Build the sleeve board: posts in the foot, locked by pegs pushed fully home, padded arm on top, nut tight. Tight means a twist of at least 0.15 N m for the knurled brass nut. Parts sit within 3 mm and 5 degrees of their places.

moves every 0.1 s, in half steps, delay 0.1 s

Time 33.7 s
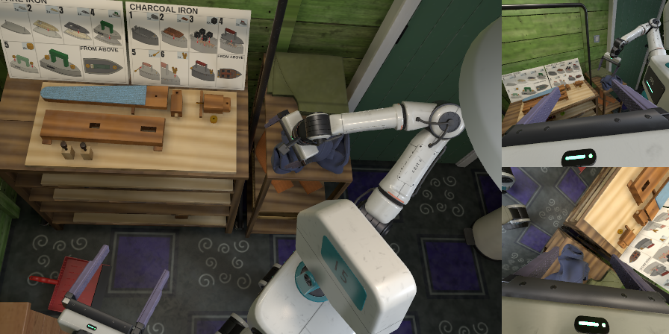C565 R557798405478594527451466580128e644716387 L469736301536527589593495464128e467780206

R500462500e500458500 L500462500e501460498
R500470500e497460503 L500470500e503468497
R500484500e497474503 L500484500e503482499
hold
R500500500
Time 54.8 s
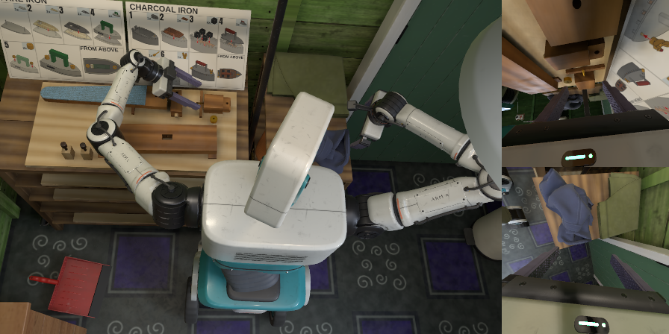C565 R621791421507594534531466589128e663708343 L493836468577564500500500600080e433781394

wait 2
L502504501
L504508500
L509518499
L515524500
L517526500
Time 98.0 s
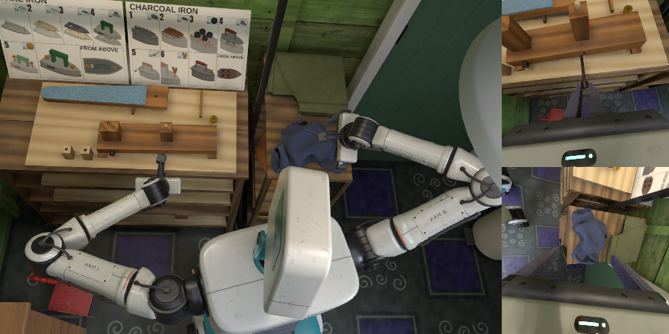C565 R594791402497594534504466594128e657708340 L468844391498586551600500505017e414769309

L503510503
hold
hold
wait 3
L499502502498500499508
L498504506
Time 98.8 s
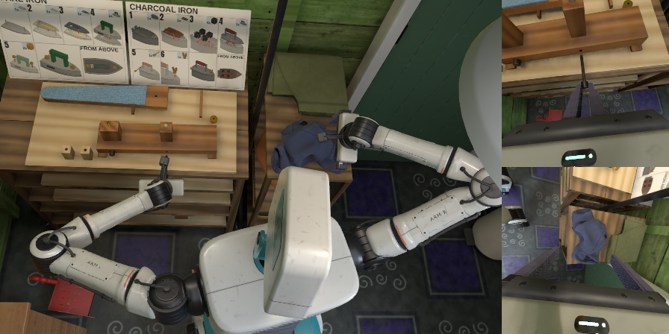C565 R594791403497594534504466594128e657708340 L470847391498586551600500505017e415771311

L499502513498500499500
L500500515
L499500513
L500500506
L501500503500500500508
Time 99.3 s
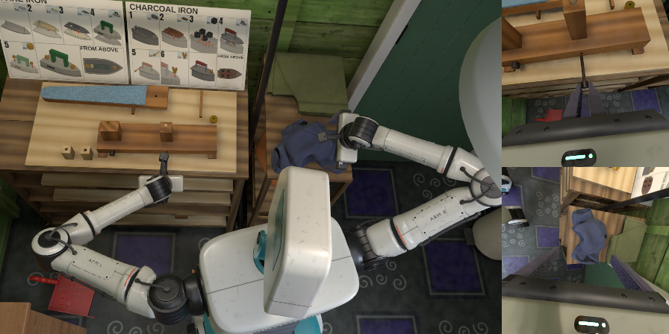C565 R594791403497594534504466594128e657708340 L469848394498587549600499505017e415771313

hold
hold
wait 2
L499500502
L500500504
L501500509
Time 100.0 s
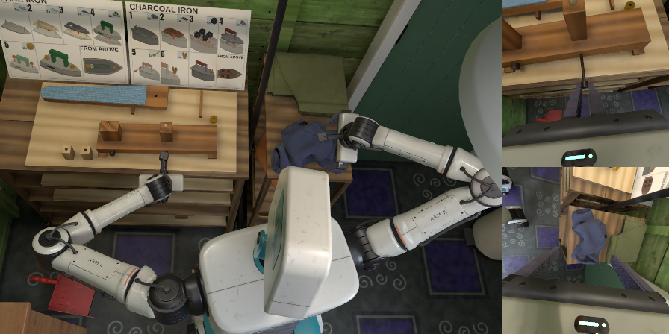C565 R594791403497594534504466594128e657708340 L469848395498587549600499505017e416772313

L500500515
L500500522
L498498527
L498498532e509494521
L500500532e510492523
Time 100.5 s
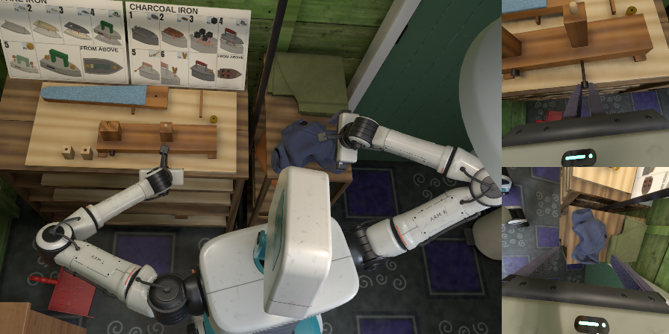C565 R594791403497594534504466594128e657708340 L469848400498587549600499505017e417772316

L498500532
L498500532
L498498532502500501500
L498498532
L500500528
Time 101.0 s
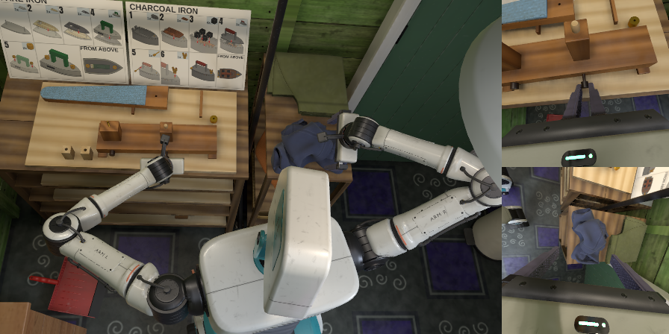C565 R594791402497594534504466594128e657708340 L469847410498587550600499505017e420771323

L499500523
L498500516
L500498511
hold
hold
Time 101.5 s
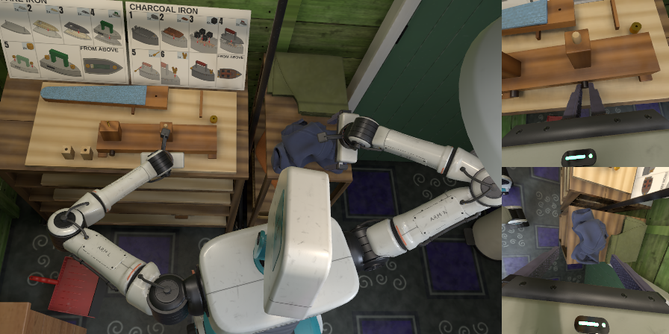C565 R594791402497594534504466594128e657708340 L469848413498587549600499505017e422771325

hold
hold
hold
L500500500500500500500
hold
hold
hold
L500500500500500500515
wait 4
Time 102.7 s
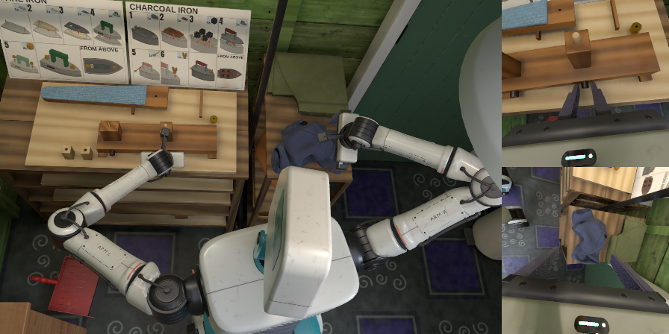C565 R594791403497594534504466594128e657708340 L469847413498587549600500505032e422771325

hold
L500498500
L500492500
L499480497
L499458491
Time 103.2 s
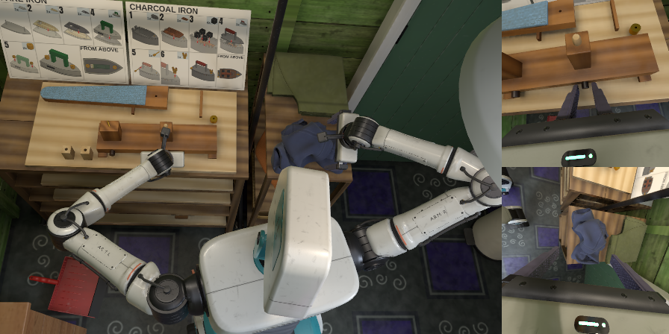C565 R594791403497594534504466594128e657708340 L469846413498587549600500505032e422771325

L500436489
L500412494
L501404498500500500500
L500414500e497458501
L500432500
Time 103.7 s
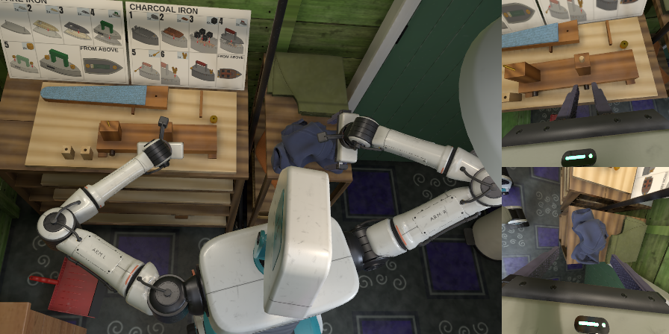C565 R594791402497594534504466594128e657708340 L469825412498587550600499505032e419763323

L500456500
L500476500
hold
hold
hold
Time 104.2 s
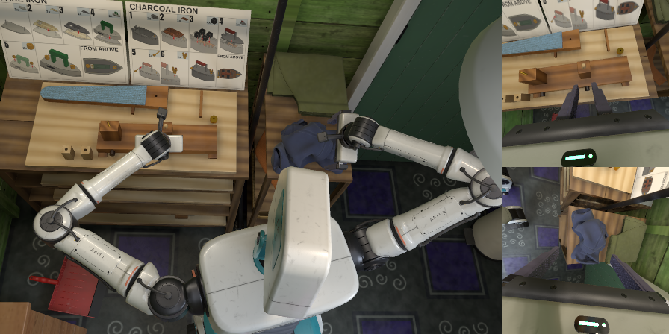C565 R594791403497594534504466594128e657708340 L469817412498587549600500505032e419758323

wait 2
B506500494
B520500480
L501502503 B536499465
R501504507 L501504507 B547498454
B553497447
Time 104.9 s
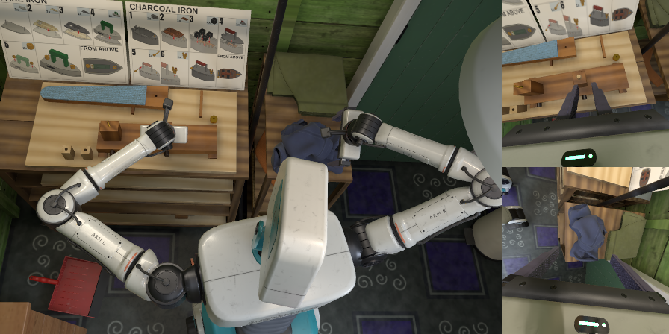C565 R598790407499594535509465593128e658708341 L474816423501587550600499499032e419758338

R503500499 L502500501 B554497446
B549498451
L500500500 B539499462
B524499476
B509500490
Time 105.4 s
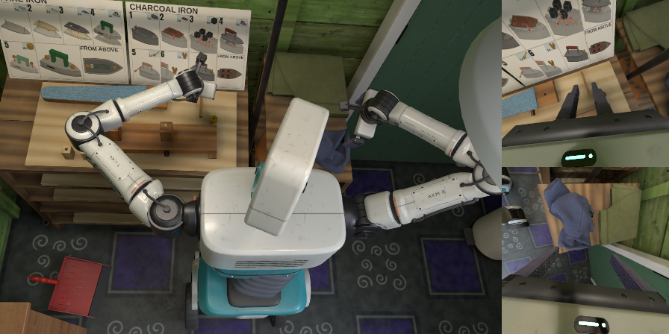C565 R615791423505594534526466590128e661709346 L496817462510587548598500481032e426758388

R497498497 L498496495
hold
hold
hold
hold
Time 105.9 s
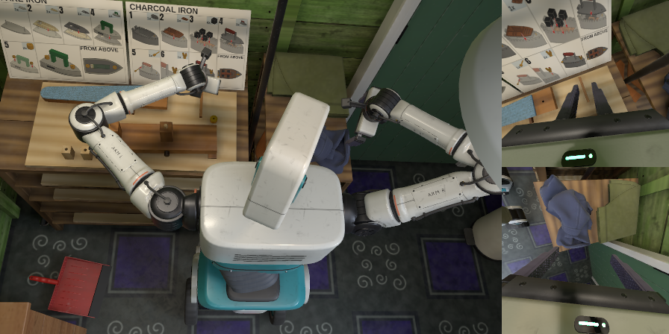C565 R616791424506594534528466590128e661708347 L498817465511587548598500479032e427758392

hold
L489500500496492499540
L476500501493480495540
L453500505487464490540
L431504505481448488540
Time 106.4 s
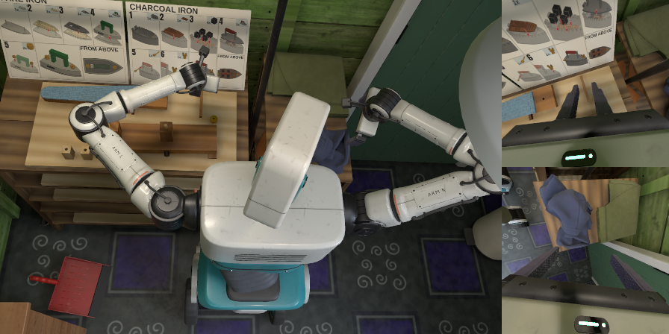C565 R617791424506594534528466590128e661708347 L496817465509588547599497486032e427758392

L419508504480438490540
L414508504480432492532
L412508505483430493500
L411510507484430496500
L407514506486430498500e503496503
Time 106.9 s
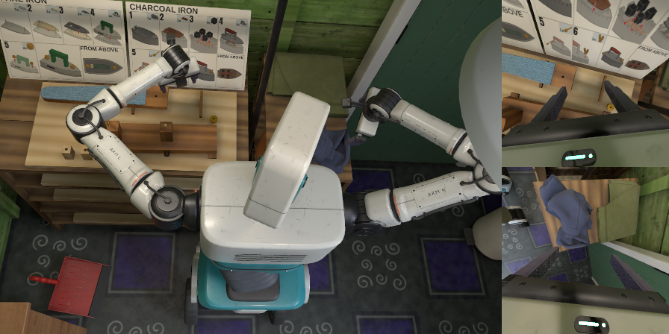C565 R617791424506594534528466590128e661708347 L474818466495595532589490545094e426758391

L405514505489430500500e504496506
L403516506492430503500e505500509
L400520507493430506500e509504510
L393524509496430509500e514504514
L387528508498434510500
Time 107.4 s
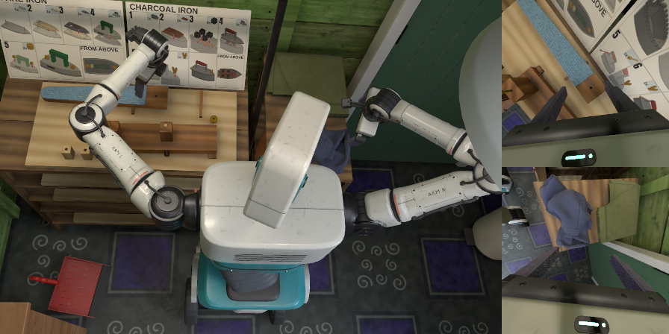C565 R617791424506594534528466590128e661708347 L447823468480597512541497591094e427758392

L391536508500448511500
L402542508501464509500
L428542508500482504500
L452538507
L474528505501500503500
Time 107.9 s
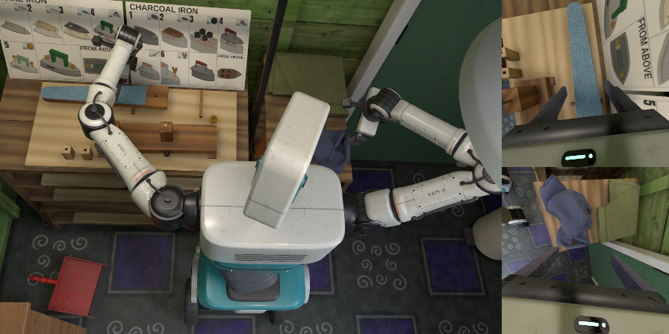C565 R616791424506594534528466590128e661708347 L420833470471596499498500600094e431762396

L490514503
L499506502
hold
hold
hold
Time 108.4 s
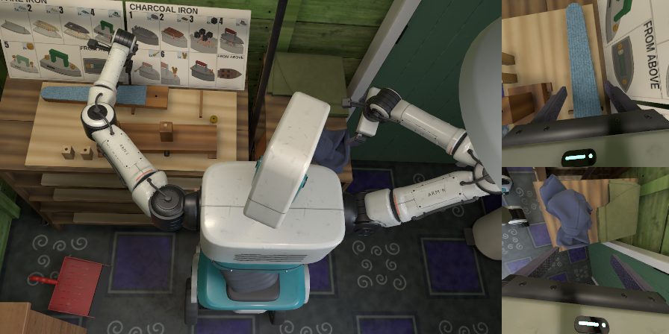C565 R617791424506594534528466590128e661708347 L417837471470595500498500600094e432764396

hold
L499502497
L500506496
L498516495500502500500
L495526496
L494532498
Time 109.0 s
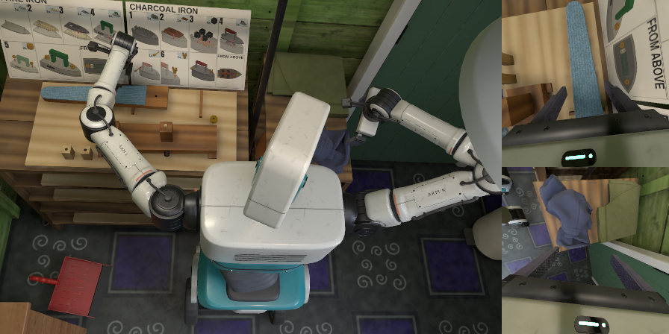C565 R617791424506594534528466590128e661708347 L416839470470595500499500600094e431765395

L494534500
L494532500
L494528500
L496522500
L497512501
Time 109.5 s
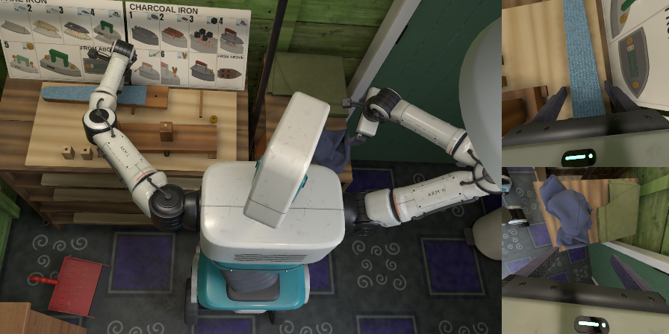C565 R617791424506594534528466590128e661708347 L415848469470595500499500600094e432768396

hold
L500502500
hold
hold
hold
L500500500500500500460
L500500500500500500460
L500500500500500500460
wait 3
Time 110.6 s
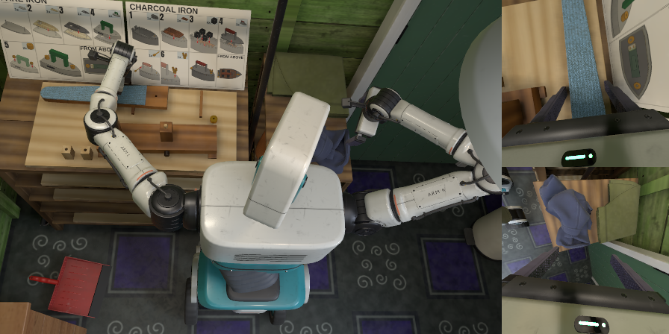C565 R617791424506594534528466590128e661708347 L414849470470595500499500600094e432769396

hold
L500500500500500500460
L500500500500500500490
L500500500500500500490
L500496500500500500490
L500490500
L500476500
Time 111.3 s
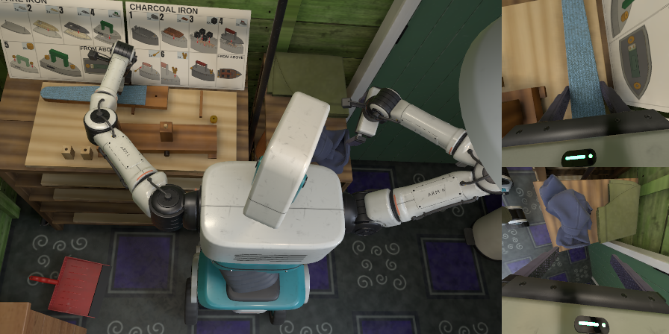C565 R617791424506594534528466590128e661708347 L414849469470595500499500600072e432769396

L500458500
L500438500
L500420500
L504410491500508500500
L510410476500524500500
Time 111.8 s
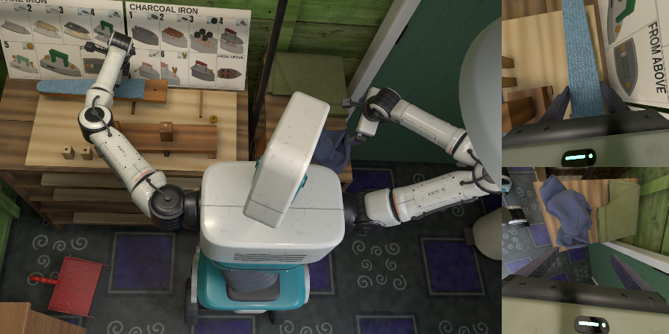C565 R616791424506594534528466590128e661708347 L414834469470595500500499600072e428762393

L514420465500538500500
L519434463498548499500
L524446467498552499500
L525454469499554497500
L525458471501554498500
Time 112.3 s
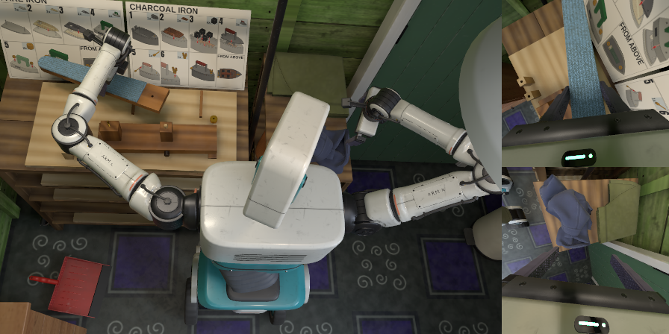C565 R616791424506594534528466590128e661708347 L419816461472595512536499593072e418756381

L524462473500554500500
L527466476500554500500
L526468478500552500500
L525470480500552500500
L527472481500554500500
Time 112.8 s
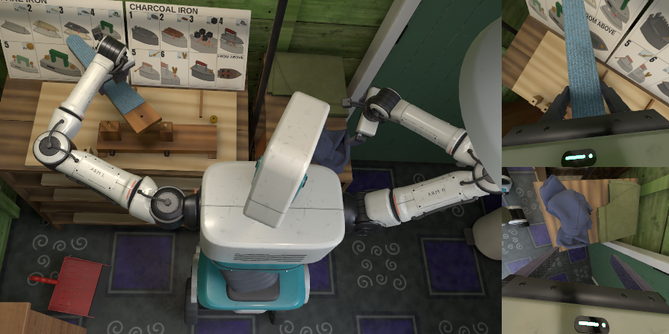C565 R616791424506594534528466590128e661709347 L425807454482595524578499563072e411755368

L527474481500554500500e489494470
L527474481501552498500e492490473
L529476481501552498500
L528478483500552500500
L526478484502552501500
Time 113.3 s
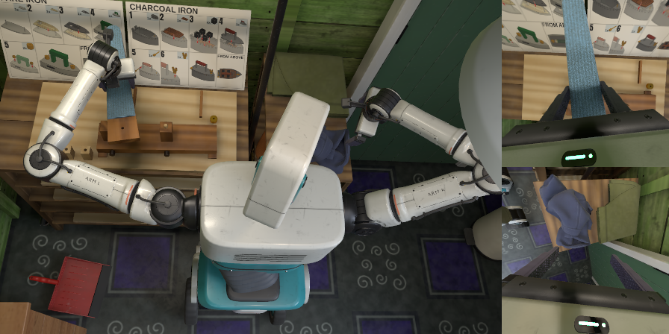C565 R616791424506594534528466590128e661709347 L433800449498595531599497515072e408754360

L528480483502554501500
L528482483500554500500
L528484485501552498500
L529484486503552499500
L528484485502554501500
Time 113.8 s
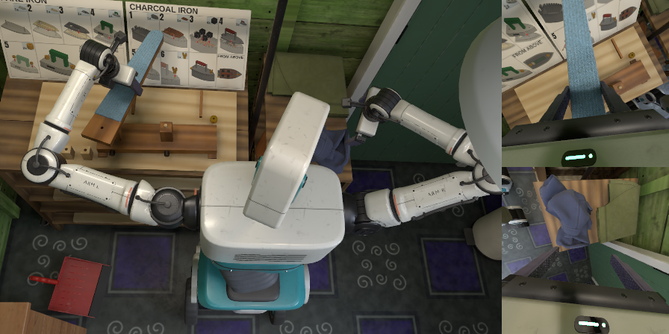C565 R617791424506594534528466590128e661709347 L441795445514595528593497463072e407754358

L529488488502554501500
L530490489503552499500
L530490490503552499500
L530492490502552501500
L531494493502552501500
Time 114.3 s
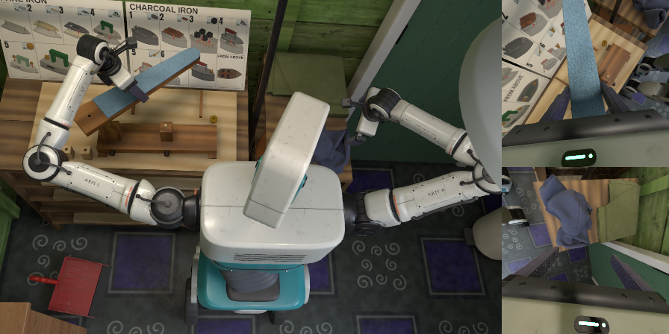C565 R616791424506594534528466590128e661709347 L449793441527594519562498421072e408754361

L532498496503554499500e511492530
L535506499503552499500e512492529
L539516505503552499500
L539532516502542501500
L534556529502522501500
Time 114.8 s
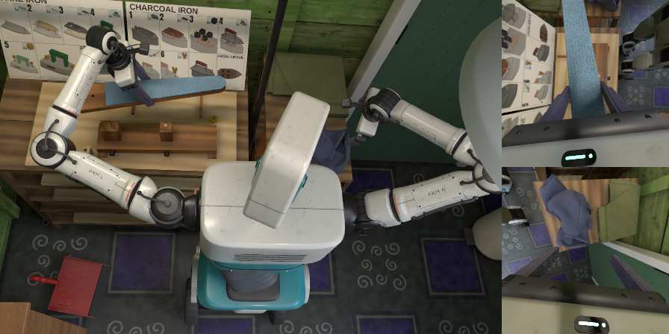C565 R616791424506594534528466590128e661708347 L458794441534594505514500401072e412753370

L523568529500508500500
L511560515
L502542505
L500522500
L499508497
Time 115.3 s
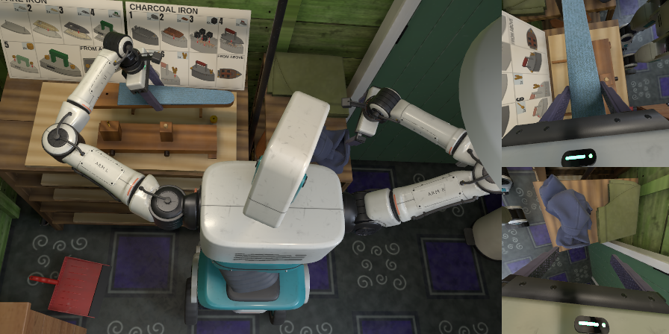C565 R616791424506594534528466590128e661708347 L464810446534594501503500400072e414757376

hold
L500498500
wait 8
L501496498
hold
hold
hold
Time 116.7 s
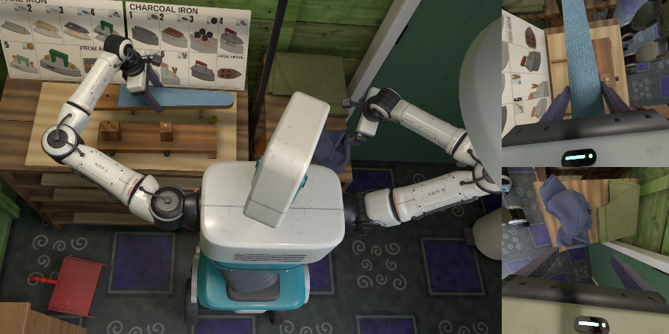C565 R617791424506594534528466590128e661708347 L464811446534594501504500400072e414758375

L500498494
L499498487
L500498474
L500500463
L502502453
L502504447
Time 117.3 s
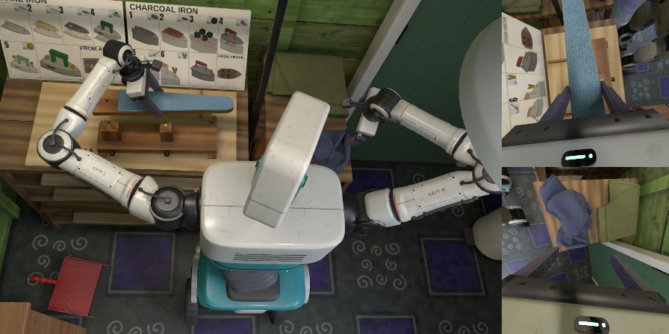C565 R617791424506594534528466590128e661708347 L464811440534594501504500400072e412758371

L502508451499500497500
L503512460
L501516477
L499518491
L501512498
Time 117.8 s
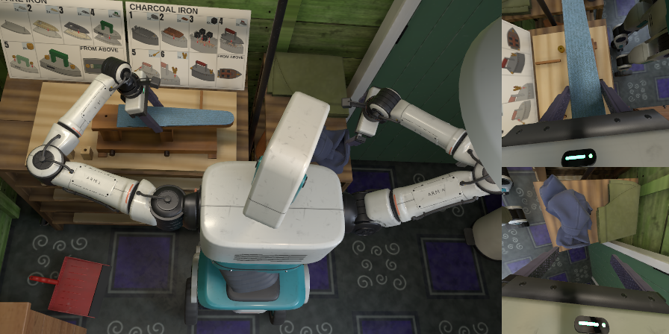C565 R616791424506594534528466590128e661708347 L464815429535594501504500400072e408759361

L500506500
hold
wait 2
L500498500
L500502500
L500508500
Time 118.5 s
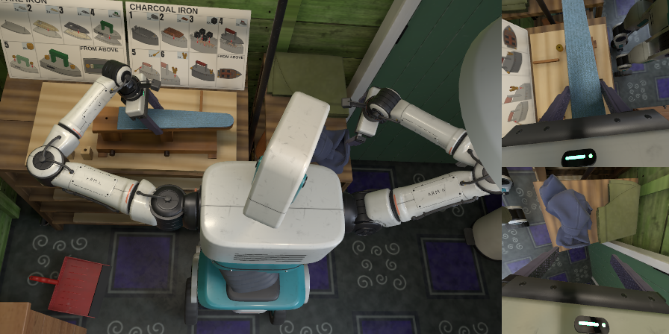C565 R616791424506594534528466590128e661708347 L464817429535594501504500400072e408759361

L500514500
L500516500
L501518498
L501518498
L500518500
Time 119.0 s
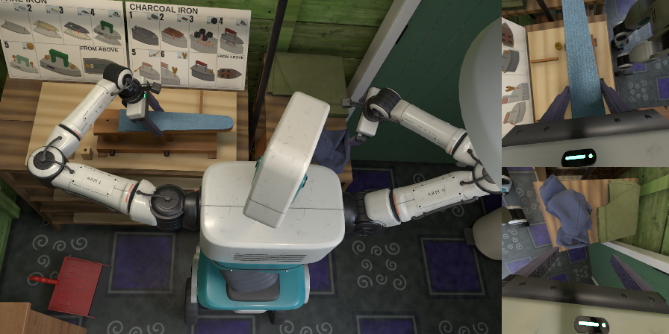C565 R616791424506594534528466590128e661708347 L464821429535594501504500400072e408760361

L500512500
L500506500
hold
hold
L500498500
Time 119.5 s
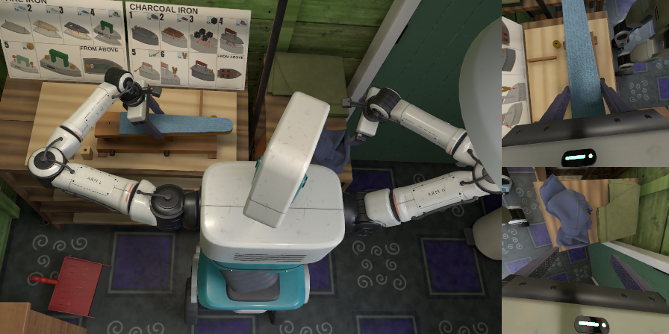C565 R617791424506594534528466590128e661708347 L464825429535594501504500400072e408761361

hold
hold
L500500500499500502514
hold
hold
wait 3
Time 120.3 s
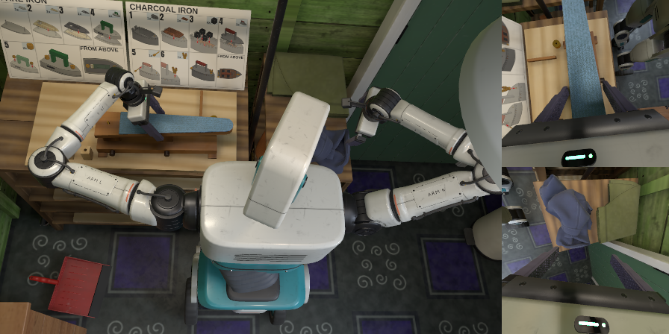C565 R617791424506594534528466590128e661708347 L464825429534594501504499400086e408761361

L500496500
L498490499
L494472500
L487450499
L490428503497492501500e499480504
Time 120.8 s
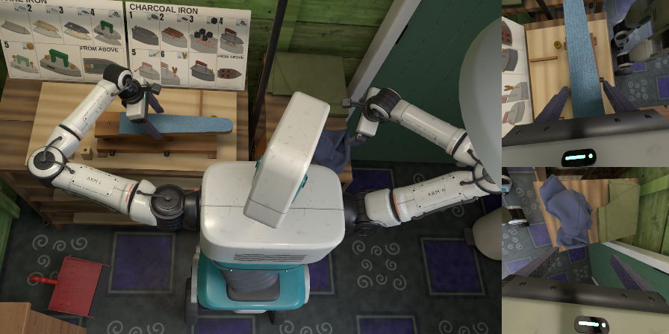C565 R617791424506594534528466590128e661708347 L463820429534594501504499400086e408760361

L503408508493478506500e509472521
L519410516488464508500e516474541
L534428522483450510500e524476557
L545452527481440514500e532470565
L553474530483436515500
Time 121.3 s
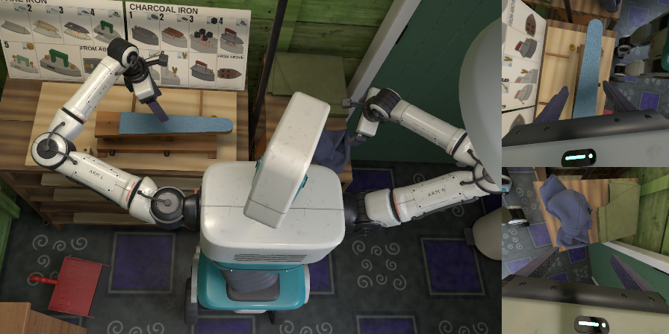C565 R617791424506594534528466590128e661708347 L468799433527596501536491407086e411754368

L556492531486434514500
L558508532486434514500
L560522533488432514500
L564534534492432514500
L568548536495434513500
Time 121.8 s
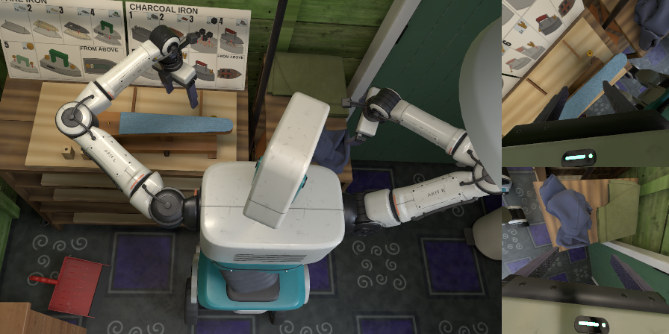C565 R617791424506594534528466590128e661709347 L486801443511599500588490454086e426748390

L572568535495436513500
L570584535497444512500
L563596532500456511500
L552600525501470507500
L539598520502486501500
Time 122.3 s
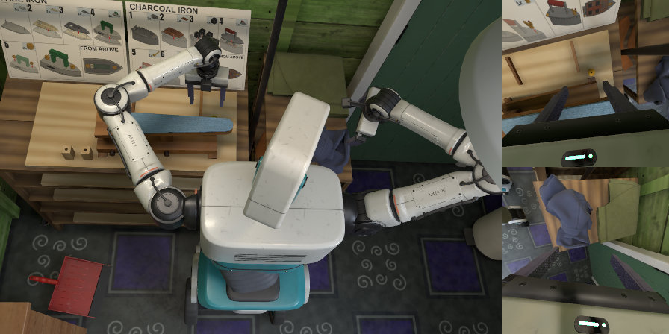C565 R617791424506594534528466590128e661709347 L502821451500600499600500497086e442752403

L527586513503496499500
L514568508e516524509
L507546505
L502524501501500498500
L500512500
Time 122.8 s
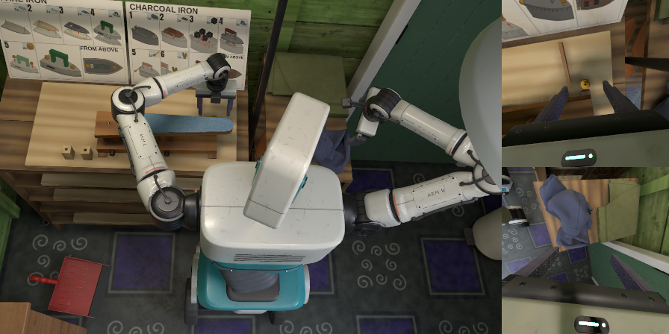C565 R617791424506594534528466590128e661709347 L508840454500600500600500501086e449760407

hold
hold
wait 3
L500500500500500500464
hold
hold
